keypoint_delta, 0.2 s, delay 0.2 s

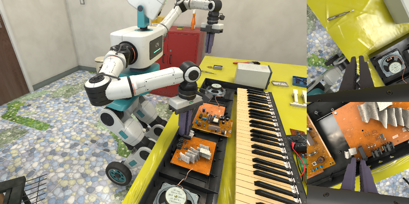R 122 480 593, 0 100 0, -85 1 -53, 10. L 353 309 1197, 0 100 0, 69 0 -72, 8. Base. Camera 516, 0 50 87, 100 0 0

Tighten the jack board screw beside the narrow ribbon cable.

R500502500492500495508500505 L500500500503500497497500503 B500500500
